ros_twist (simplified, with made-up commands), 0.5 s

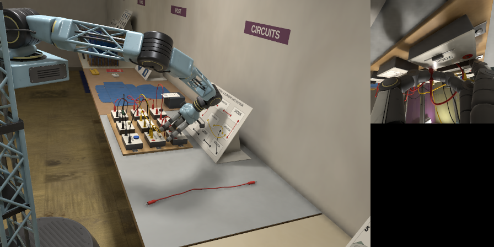R 653 -241 63, -34 58 -74, -90 -42 9, 4, tips 0 -16 159, 30 95 176, 0 10 161, -30 99 175. Base. Camera -431 -1201 712, 72 58 -39, 65 -75 8

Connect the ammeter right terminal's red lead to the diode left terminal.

twist: {linear: {x: 0.000, y: 0.000, z: 0.002}, angular: {x: 0.00, y: 0.00, z: 0.00}}
gripper: {position: 0.014}
thumb: {thumb_x: 0.000, thumb_y: -0.026, thumb_z: 0.010}
index: {index_x: 0.000, index_y: 0.043, index_z: -0.033}
middle: {middle_x: 0.000, middle_y: 0.039, middle_z: 0.015}
ring: {ring_x: 0.000, ring_y: 0.031, ring_z: -0.022}
cmd_vel: {linear: {x: 0.000, y: 0.000}, angular: {z: 0.000}}
